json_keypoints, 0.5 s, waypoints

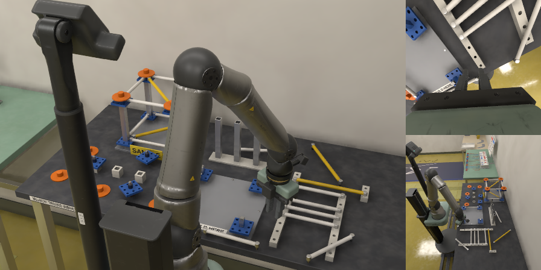R 331 -168 105, 4 4 -100, -47 -88 -6, 24. Base. Camera -717 -370 1032, 78 31 -54, 35 -93 -2
{"arm": {"points": [325.9, -172.9, 224.5, 340.7, -148.6, 105.9, 320.3, -187.2, 103.5]}, "base": [0.0, 0.0, 0.000]}

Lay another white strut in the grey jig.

{"arm": {"points": [283.8, -314.3, 215.4, 302.8, -290.8, 97.3, 275.1, -324.4, 94.2]}}
